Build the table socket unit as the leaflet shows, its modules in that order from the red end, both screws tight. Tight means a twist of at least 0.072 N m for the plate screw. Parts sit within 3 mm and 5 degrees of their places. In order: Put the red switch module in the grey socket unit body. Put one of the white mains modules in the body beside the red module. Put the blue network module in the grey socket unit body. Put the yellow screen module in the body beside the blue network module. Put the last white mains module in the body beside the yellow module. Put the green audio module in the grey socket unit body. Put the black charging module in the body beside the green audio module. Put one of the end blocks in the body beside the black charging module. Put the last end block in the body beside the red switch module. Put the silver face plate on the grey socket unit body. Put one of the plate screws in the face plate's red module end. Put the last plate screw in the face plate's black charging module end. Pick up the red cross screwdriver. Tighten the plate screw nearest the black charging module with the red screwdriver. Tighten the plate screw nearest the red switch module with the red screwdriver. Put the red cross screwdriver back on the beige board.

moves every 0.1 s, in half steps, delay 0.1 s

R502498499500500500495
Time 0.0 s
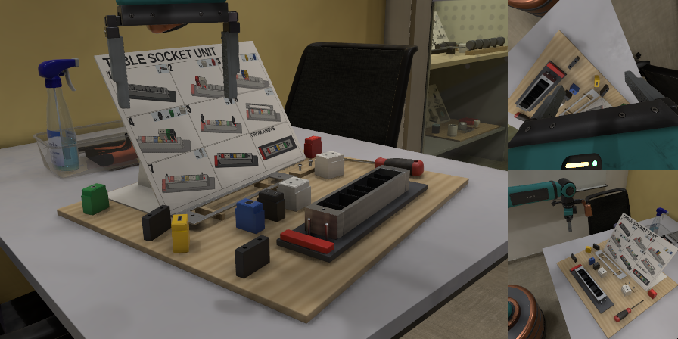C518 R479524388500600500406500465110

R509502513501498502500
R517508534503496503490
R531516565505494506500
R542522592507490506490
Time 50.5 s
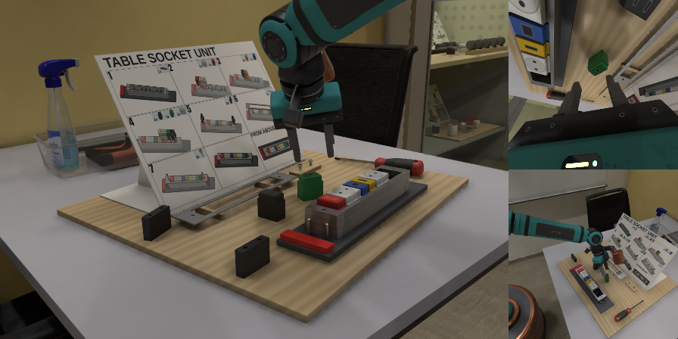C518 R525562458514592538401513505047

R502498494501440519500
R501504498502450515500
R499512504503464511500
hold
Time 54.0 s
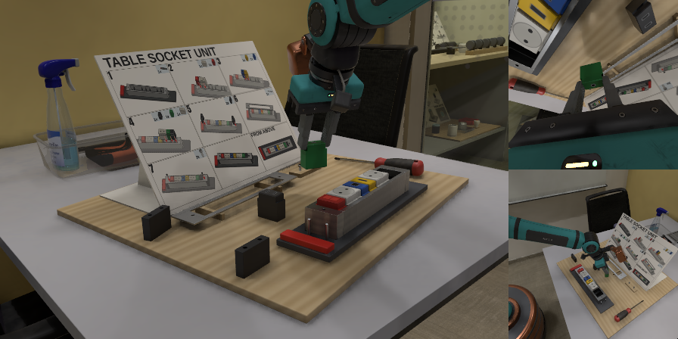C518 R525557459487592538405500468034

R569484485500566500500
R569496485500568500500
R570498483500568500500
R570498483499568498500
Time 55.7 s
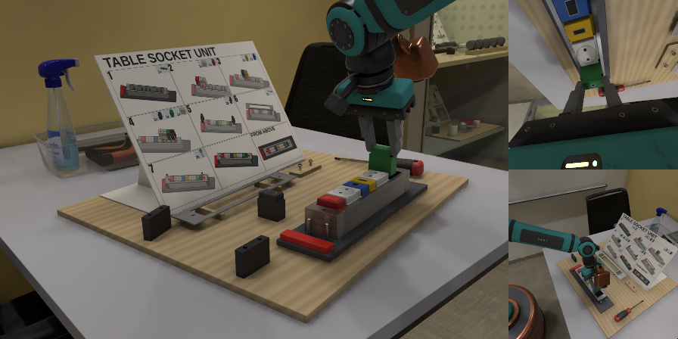C518 R554559453525592532423499563034

R501510498
hold
R501500498
hold
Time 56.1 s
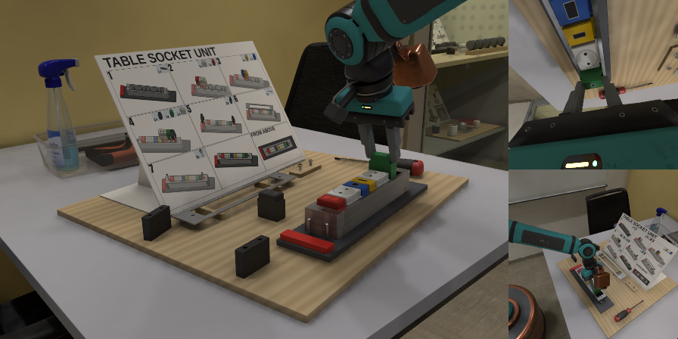C518 R554561453526591532423500563034

hold
R501512498
R501526498
R501536498
R501532498500500500514
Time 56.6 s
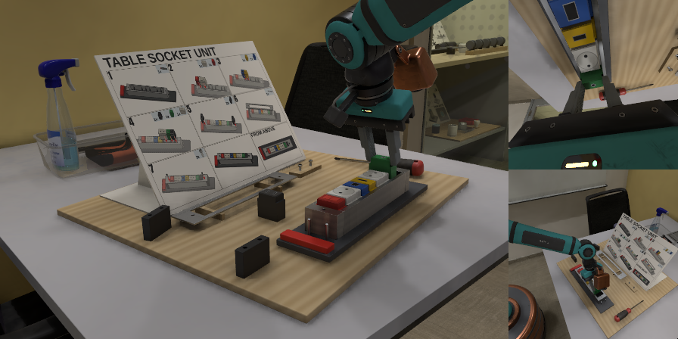C518 R554563453526591532423500563034

R501520498500500500511
R501510498
hold
hold
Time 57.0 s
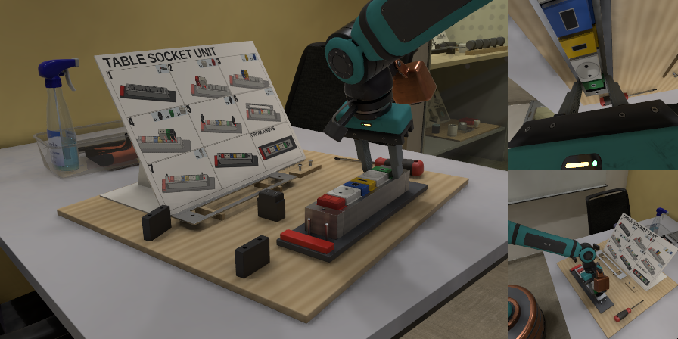C518 R554568453526591532423500563045

hold
R501478498
R495458496
R467452486
R432462476499500502505
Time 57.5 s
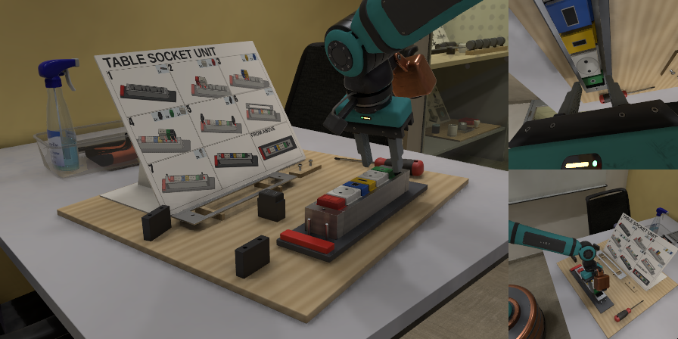C518 R554564452526591532423500563045

R403480467
R391492466499500502497
R388498463
R386500462
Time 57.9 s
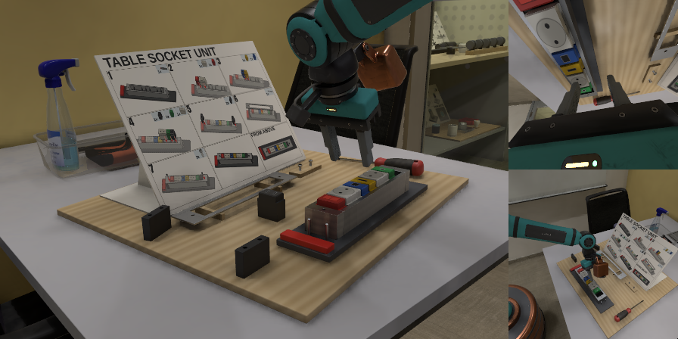C518 R537561447525591531423500563047

R386500462
R388500463498500501500
R392500464
R399500466
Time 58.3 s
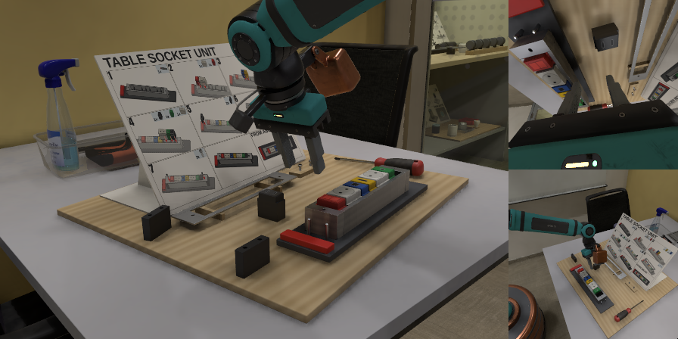C518 R517561440525592531423500564047

R426508476
R455512489
R482510497
hold
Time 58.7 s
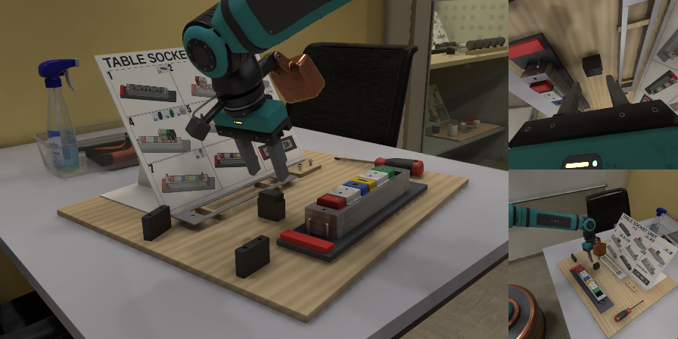C518 R504563437525592531423500564047

R501498498
hold
hold
R507516506
R513532512
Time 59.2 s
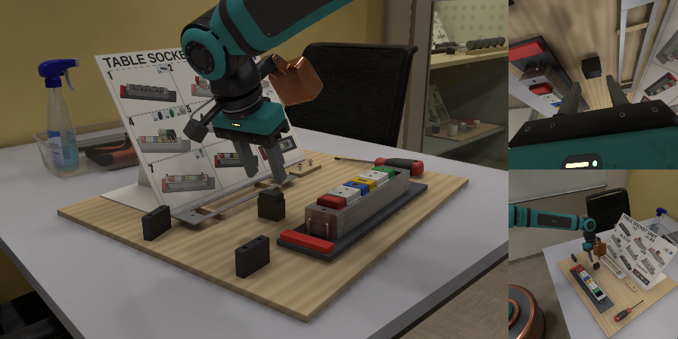C518 R504563437525592530423500563047

R513546512
R510542507
R506526502
R502512499
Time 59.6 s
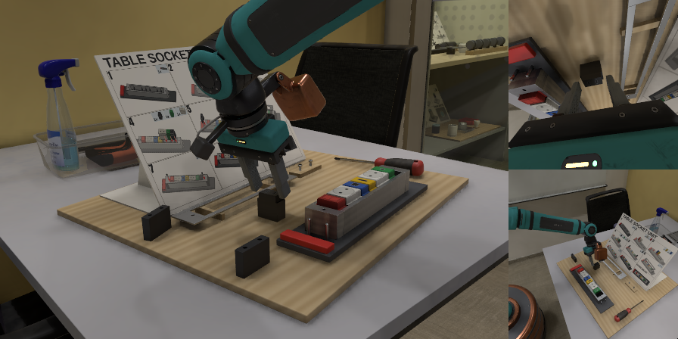C518 R505570439525592530423500563047

hold
R501498498500500500460
R502496499500500500460
R502496499500500500466
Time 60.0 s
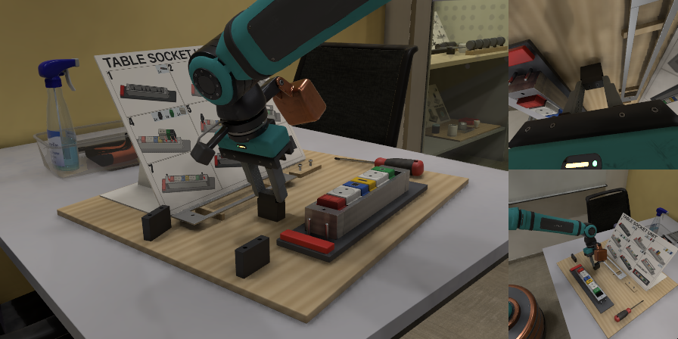C518 R505572439525592530423500564034

hold
hold
R502498501
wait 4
R502496499
hold
hold
R502474499
R504448499
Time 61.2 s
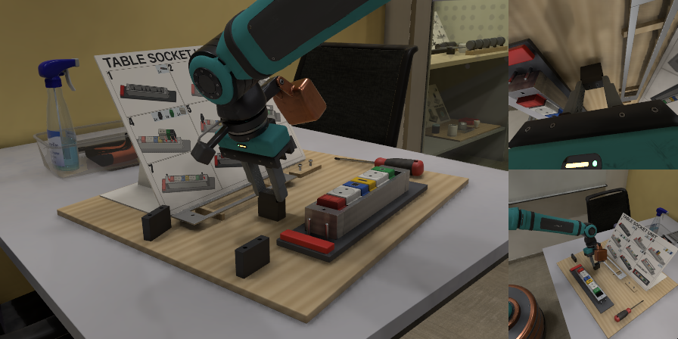C518 R505572439525592530423500564034

R506416500
R516402503
R545412516
R579438528
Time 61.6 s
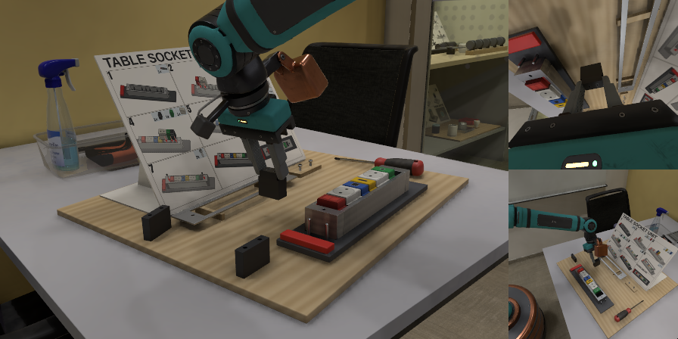C518 R506560439525592530423500563034

R606468537
R618484539
R622494540
R622498540
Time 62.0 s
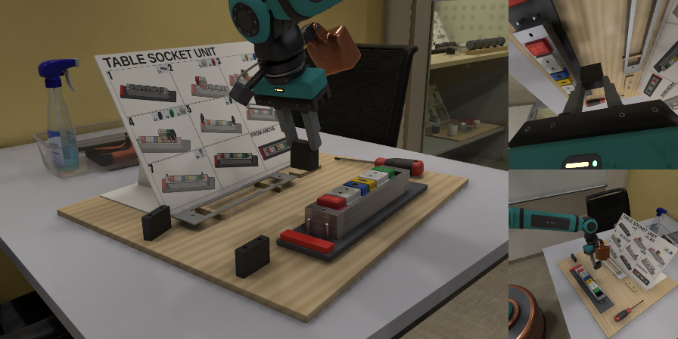C518 R519553444525592530423500563034

R622498540
R620498540
R618500539
R608504536
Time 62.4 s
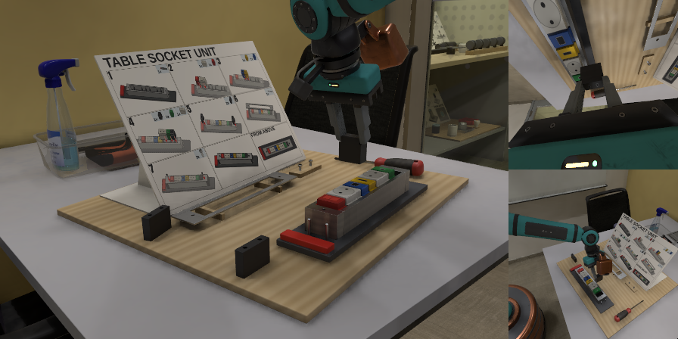C518 R543552452525592530423500563034

R576520525
R540532514
R513530504
hold
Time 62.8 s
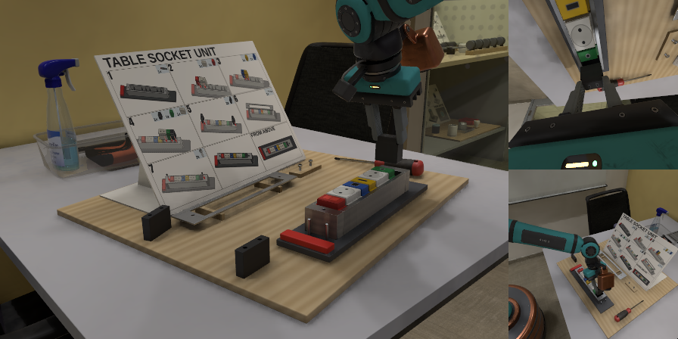C518 R558556458525592530423500564034

R501502498
hold
hold
hold
hold
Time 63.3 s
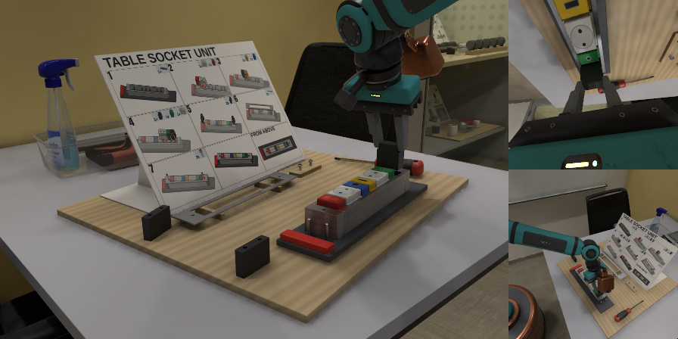C518 R559558458525592530423500564034

R499498498
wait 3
R499504498
R497512497
R497518497
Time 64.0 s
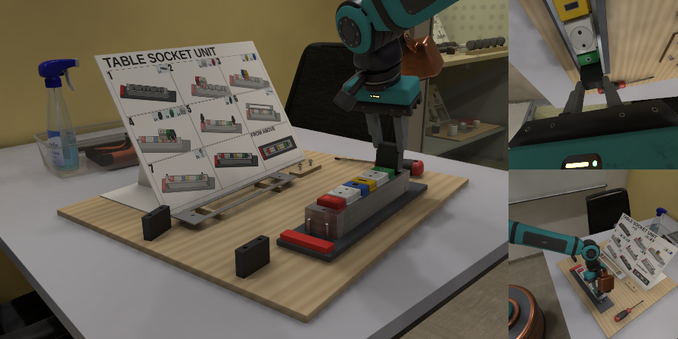C518 R558559458525592530423500564034

R499516498
R501510498
R501504498
hold
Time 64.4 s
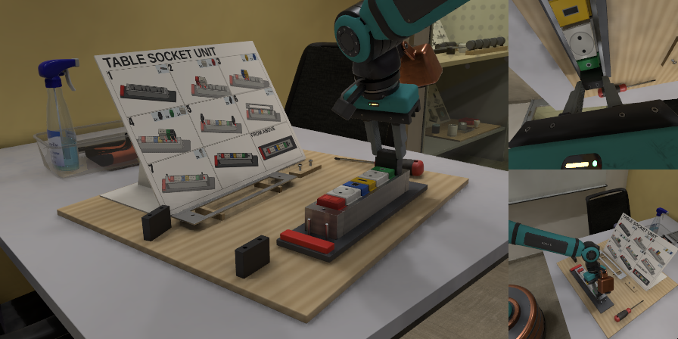C518 R558562458525592530423500564034

hold
hold
R501512498
R501526498
R501536498
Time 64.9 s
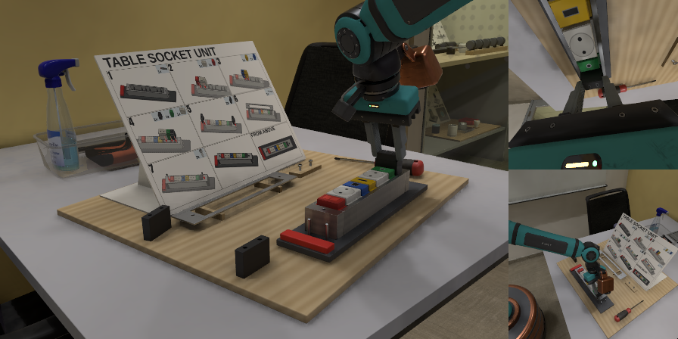C518 R558563457525592530423500564034

R501532498500502500514
R501520498500502500511
hold
hold
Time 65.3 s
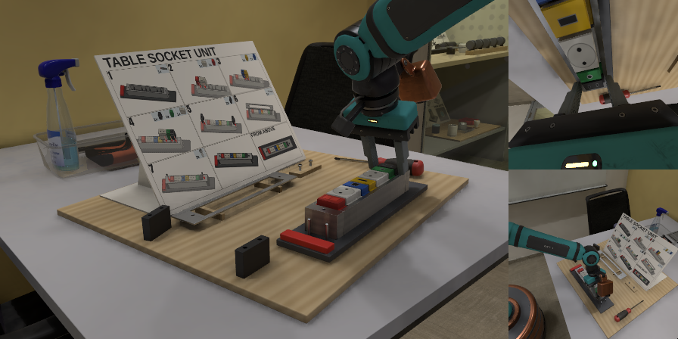C518 R558568457525592530423500564045

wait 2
R499476498500498500500
R489454495498492499506
R453450482493474502500
R413464470487454502505
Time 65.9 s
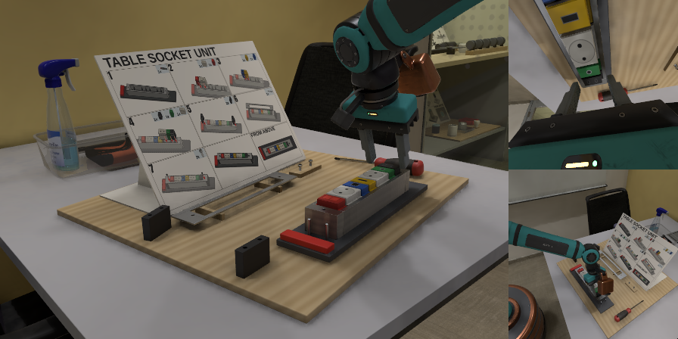C518 R557564457525592530422501562051

R380484460484438504500
R369494457484430504505
R366500454486426506500
R366500454488426507503
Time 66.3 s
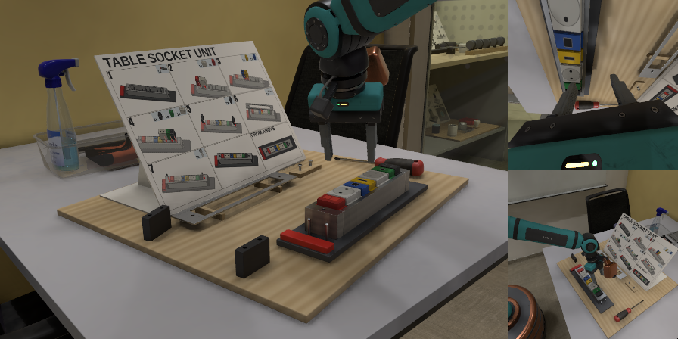C518 R536561450512595528404504529061

R367500455491426508500
R366500454493426508500
R366500454497426510500
R365498456499424510503
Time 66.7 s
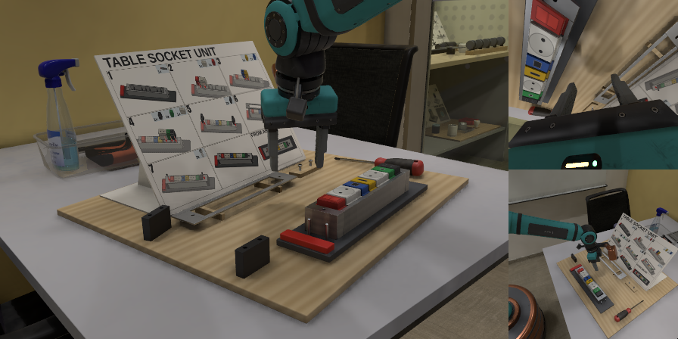C518 R513562442497597525401501484064

R366498454503426511500
R367498455505426512500
R366498454509426513500
R367498457511426514500
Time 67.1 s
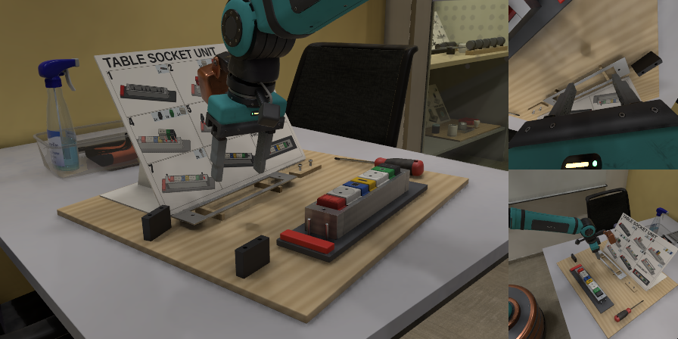C518 R489562434481596521419497442067

R367498457514428515500
R376500459514434515500
R403510469513450512500
R436520483508470509500
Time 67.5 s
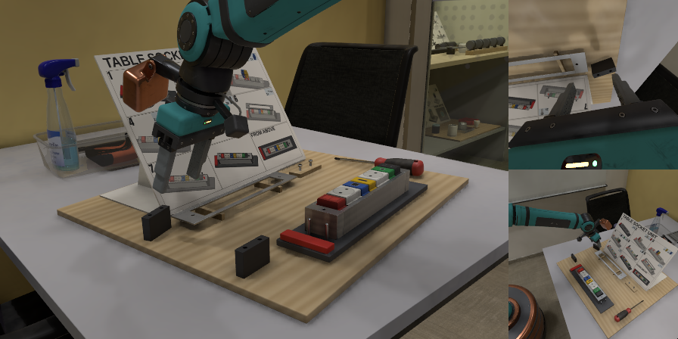C518 R466562427466592518451499413067

R468518495505486506500
hold
hold
R502498499
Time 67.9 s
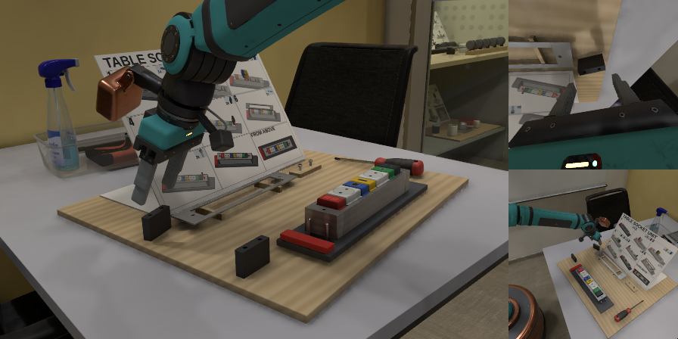C518 R460565426462591517459500409067

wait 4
R504496499
hold
hold
hold
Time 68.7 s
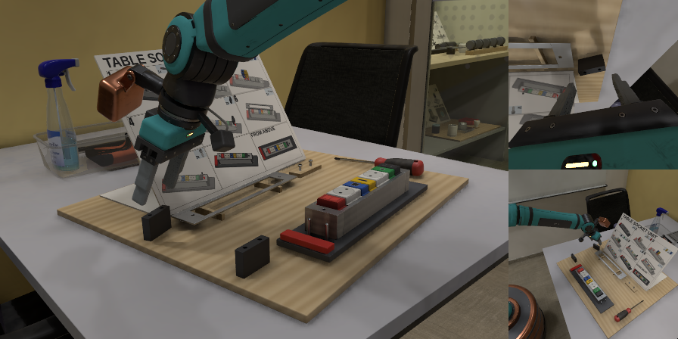C518 R460565426462591517459500409067

R495518503500502500500
R488536505
R486552504
R493548502500502500500
R498530499
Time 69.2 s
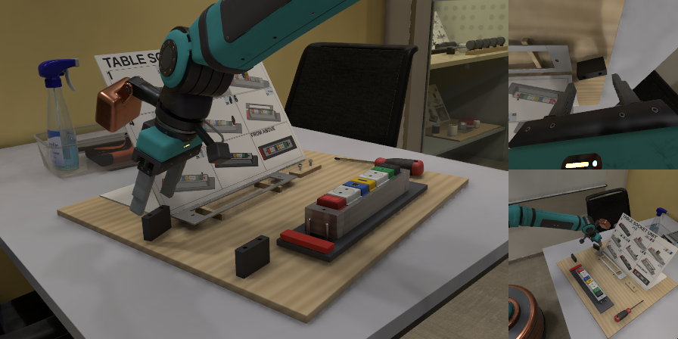C518 R458570427462591517459500409067

hold
R502500501500500500500
R502496501500500500460
R502496501500500500460
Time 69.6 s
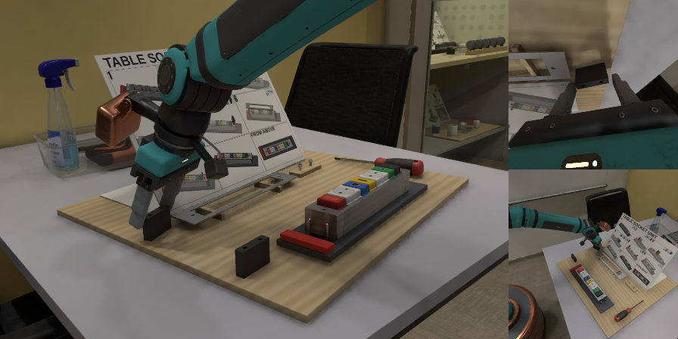C518 R458575427462591518458500409067

R502498499500500500460
R502498499500500500490
R502498499500500500490
R502498499500500500490
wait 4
R502474499
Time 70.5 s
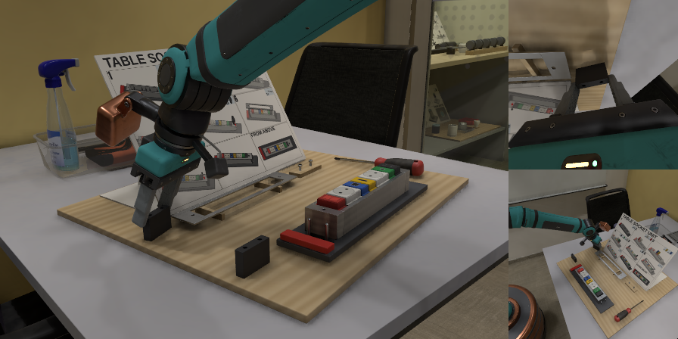C518 R458575427462591517458500409054

R502448499
R506414502500502500500
R517400505500506500500
R547412518499522498500
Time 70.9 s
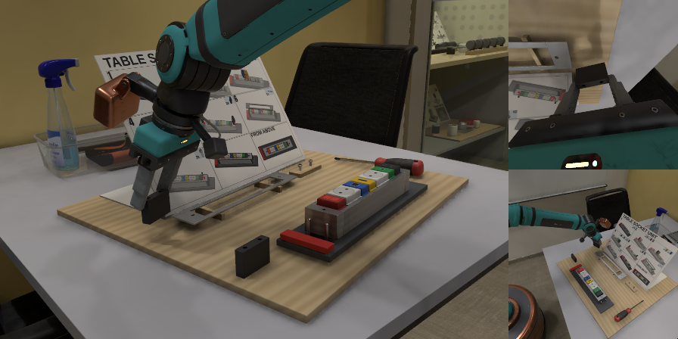C518 R458565427463591518457500410054

R581436530497538497500
R609468541495552494500
R622484544497558495500
R626496548499562496500
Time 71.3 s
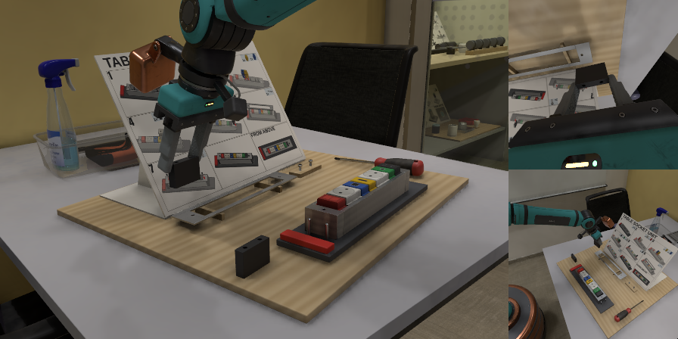C518 R472555432469592523437499422054

R628498548501562496500
R628498548501562496500
R628498546501560498500
R628496546501560498500
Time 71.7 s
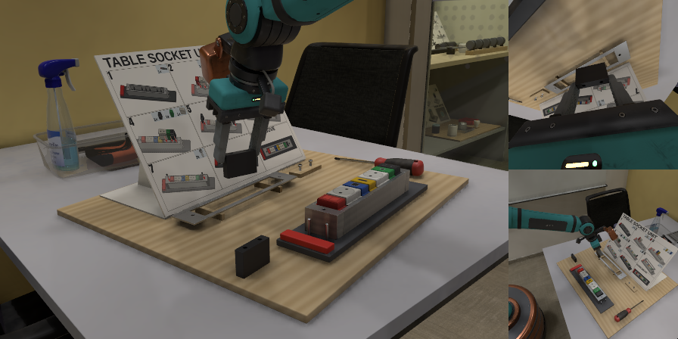C518 R494555441481593532413499451054

R628496546502562499500
R627500544501562498500
R627500544501562498500
R629498544501560498500
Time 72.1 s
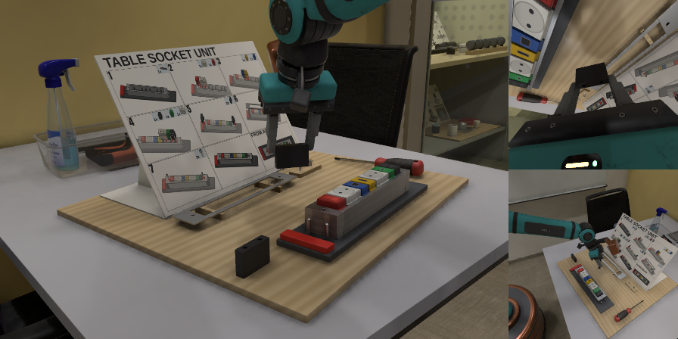C518 R516555449494593537401499486054

R629498544501560498500
R627498542501562498500
R627498542501562496500
R627498542503562497500
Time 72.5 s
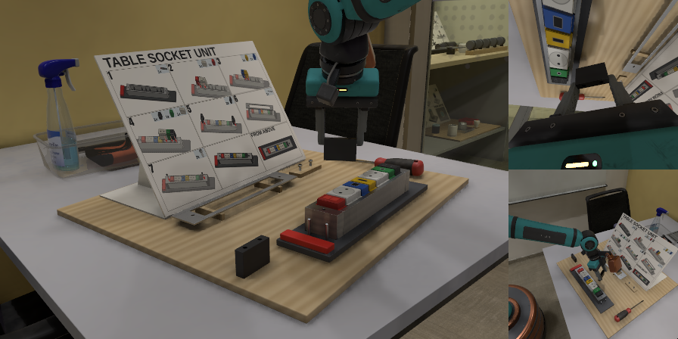C518 R539555457508593536403499523054

R625500541504560495500
R616512538506556495500
R597524531506546495500
R563538519504530495500
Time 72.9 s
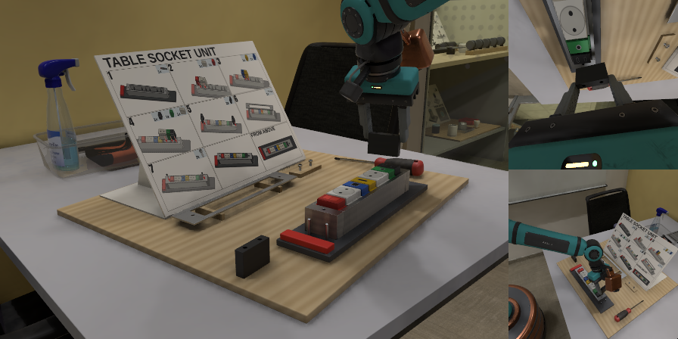C518 R560556465522592533417499556054

R531544509
R508534502501504498500
hold
hold
